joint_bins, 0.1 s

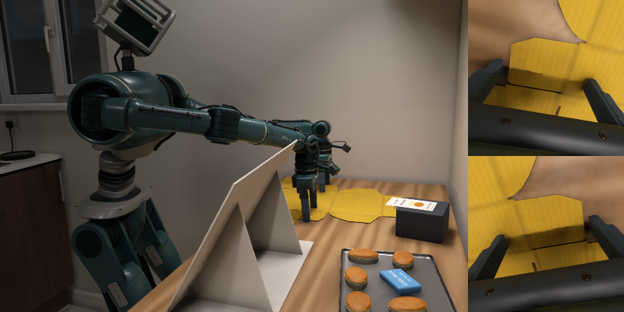R joints 82 -2 -105 49 92 -70 62, 565 19 15, 7 3 -100, -17 -98 -4, 108. L joints 62 26 -48 45 55 -87 0, 615 310 15, 5 -5 -100, -17 -98 4, 108. Torso joints 436. Base. Camera 576 -1194 431, -19 96 -20, 98 19 -4

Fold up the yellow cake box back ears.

128 123 129 122 128 126 126 251 127 128 128 133 127 126 132 251 128 128 128 128
